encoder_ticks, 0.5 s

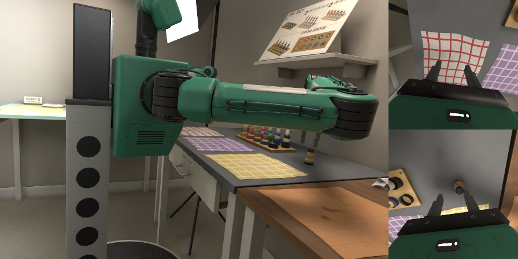R joints 89 43 -78 95 91 -102 58, 615 -228 880, 0 1 -100, -10 -100 -1, 52. L joints 100 69 -84 113 100 -103 39, 500 375 920, 0 0 -100, -10 -99 0, 59. Torso joints 452. Base. Camera -150 -857 1040, 42 89 -17, 91 -42 8
3064,2533,1166,3134,3083,892,2712,52,3188,2834,1095,3332,3183,878,2493,59,452,0,0,2048

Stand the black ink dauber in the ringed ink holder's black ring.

3059,2553,1167,3132,3078,891,2690,52,3189,2833,1095,3332,3183,878,2494,59,452,0,0,2048
